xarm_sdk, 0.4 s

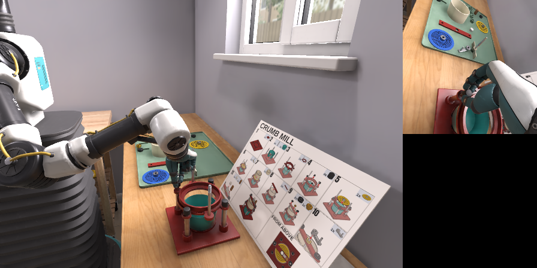R 470 -385 130, -1 0 -100, 43 90 0, 11, tips 16 34 124, 23 58 125, 6 60 125, -10 42 56, -22 42 51. Base. Camera 365 -925 490, 29 89 -36, 95 -31 1
arm.set_servo_cartesian([469.9, -385.4, 129.5, -179.7, -0.4, 154.8])
arm.set_gripper_position(94)
arm.move_thumb(15.6, 33.5, 124.1)
arm.move_index(23.4, 58.2, 124.7)
arm.move_middle(6.4, 60.1, 125.3)
arm.move_ring(-10.4, 41.9, 56.0)
arm.move_little(-22.1, 42.2, 50.7)
base.move(0.0, 0.0, 0.0)

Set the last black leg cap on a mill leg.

arm.set_servo_cartesian([469.1, -385.6, 120.5, -179.7, -0.4, 154.7])
arm.set_gripper_position(0)
arm.move_thumb(16.0, 40.0, 122.2)
arm.move_index(23.3, 55.7, 123.9)
arm.move_middle(6.1, 56.0, 124.1)
arm.move_ring(-10.6, 42.1, 55.9)
arm.move_little(-21.7, 42.2, 50.5)
base.move(0.0, 0.1, 0.0)
